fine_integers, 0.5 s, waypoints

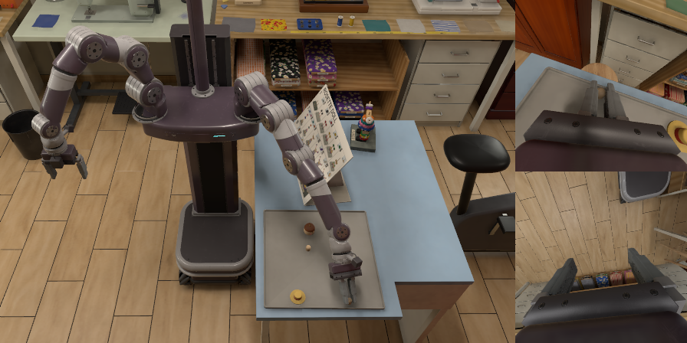R 323 -432 248, 0 0 -100, 0 100 0, 94. L 678 511 33, 77 15 -62, 19 -98 -1, 17. Base. Camera 1305 183 1374, -66 2 -75, 1 100 1
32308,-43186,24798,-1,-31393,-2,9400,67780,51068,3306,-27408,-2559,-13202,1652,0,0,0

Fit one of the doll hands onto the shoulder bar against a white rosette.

32303,-43159,24810,-1,-31406,-11,9400,60514,53997,9669,-28078,2119,-10022,959,25,5,-1
